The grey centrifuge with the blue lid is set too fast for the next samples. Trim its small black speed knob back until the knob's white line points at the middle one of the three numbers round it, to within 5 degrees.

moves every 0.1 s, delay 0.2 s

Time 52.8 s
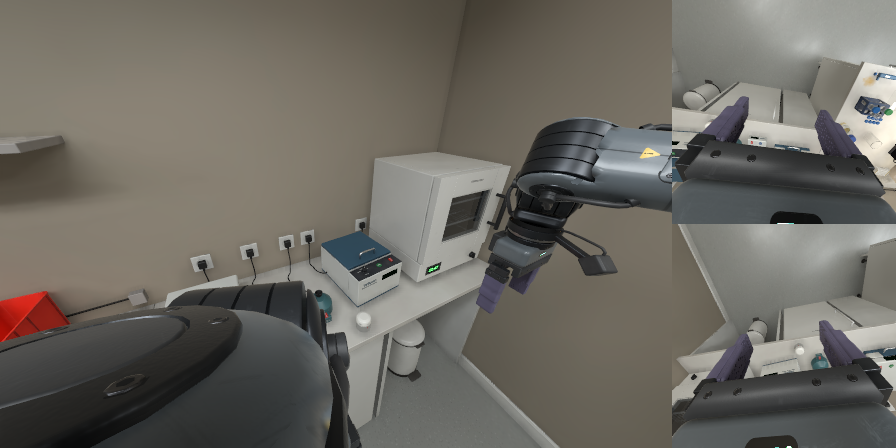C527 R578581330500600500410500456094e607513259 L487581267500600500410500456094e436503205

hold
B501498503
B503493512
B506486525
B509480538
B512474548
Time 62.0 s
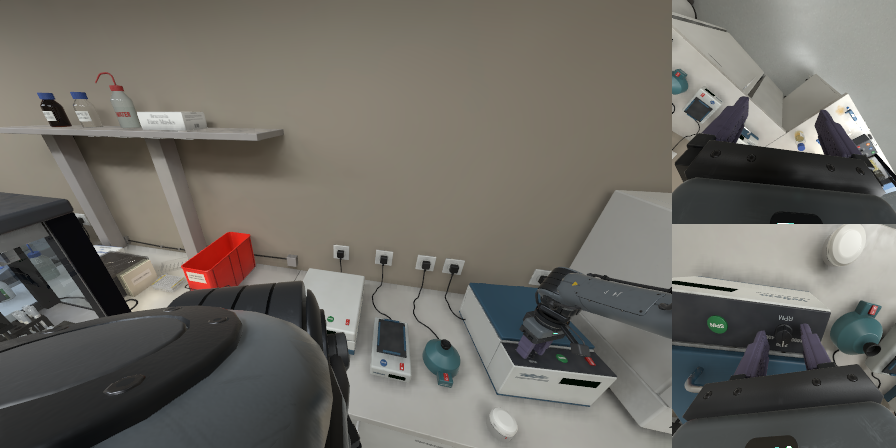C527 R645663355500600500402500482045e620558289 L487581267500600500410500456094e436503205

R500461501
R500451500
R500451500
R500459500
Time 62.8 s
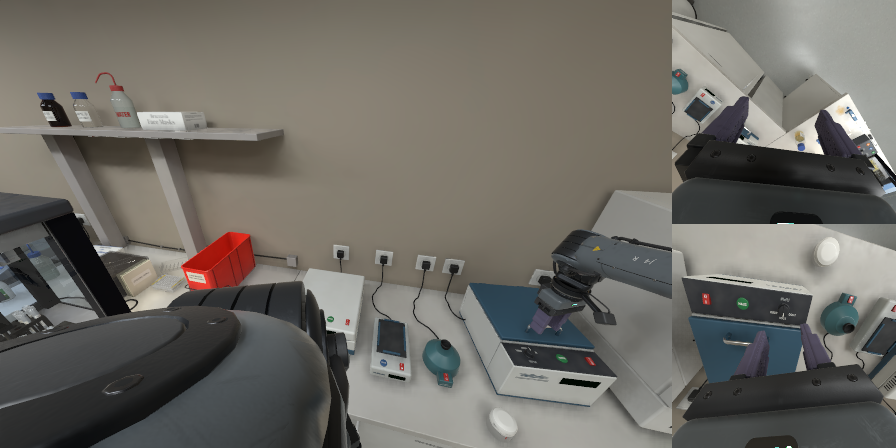C527 R645636355500600500402500482045e617543284 L487581267500600500410500456094e436503205

hold
hold
hold
hold
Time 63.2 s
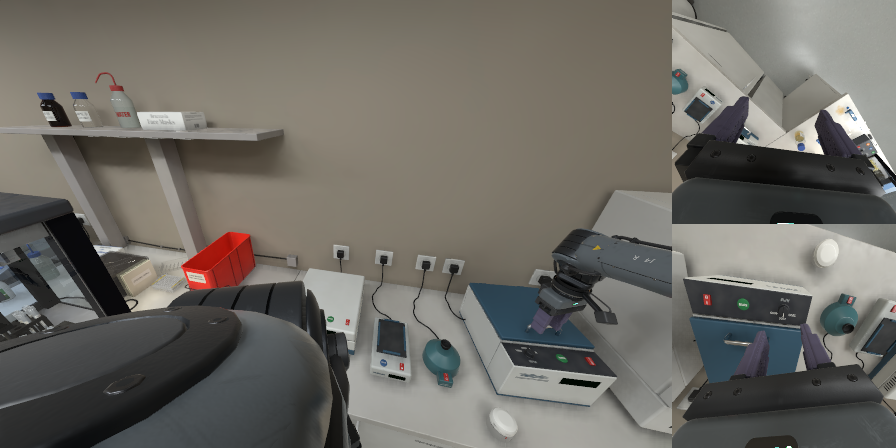C527 R645636355500600500402500482045e617543284 L487581267500600500410500456094e436503205

hold
hold
hold
hold
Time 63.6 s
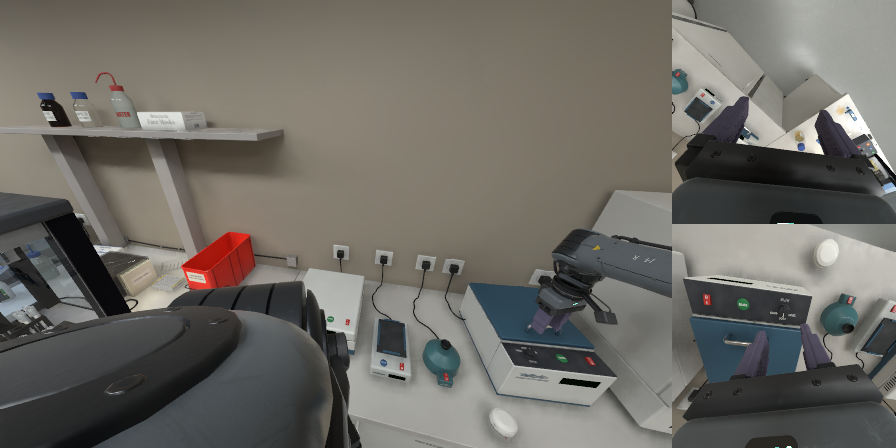C527 R645636355500600500402500482045e617543284 L487581267500600500410500456094e436503205

done
